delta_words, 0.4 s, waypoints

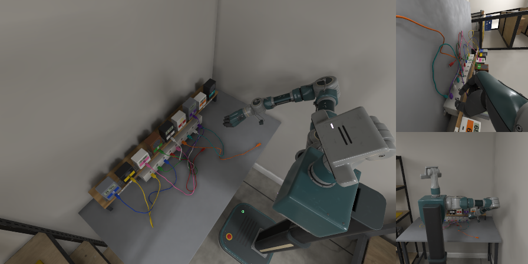R 174 988 723, -57 70 43, -61 -1 -79, 6, tips 15 32 124, 15 61 125, 6 44 75, -10 40 66, -22 39 60. Base. Camera 1119, 0 83 55, 100 0 0

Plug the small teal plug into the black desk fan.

R left 1 up 1 near 2 close 1t500500501i500501500m500500500r500500500l501500499 B501489518
